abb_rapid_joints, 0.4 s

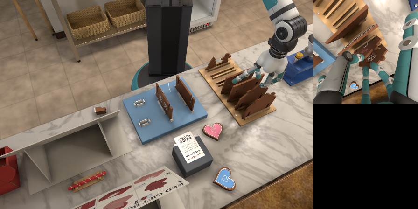R joints -30 60 60 0 60 4, 661 354 186, 0 0 -100, 90 43 0, 24, tips 0 -20 146, 113 -36 129, 11 16 146, -12 17 146, -112 -36 129. Torso joints 858. Base. Camera 1266 -59 927, -55 -1 -83, 0 100 -2
MoveAbsJ [-30.3,59.8,60.2,0.4,59.9,4.5], vmax, fine, tool0;
g_MoveTo 24.1;
Set_thumb [0.0,-20.1,146.4];
Set_index [113.0,-36.4,128.9];
Set_middle [11.5,16.2,146.3];
Set_ring [-11.6,16.6,146.4];
Set_little [-112.4,-36.4,129.4];
Set_torso [857.9];
Set_base [0.0,0.0,0.0];

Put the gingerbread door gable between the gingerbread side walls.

MoveAbsJ [-30.2,60.3,60.3,0.5,59.2,4.6], vmax, fine, tool0;
Set_index [112.4,-36.5,128.6];
Set_middle [11.6,16.3,146.3];
Set_ring [-11.7,16.6,146.4];
Set_little [-112.0,-36.1,129.7];
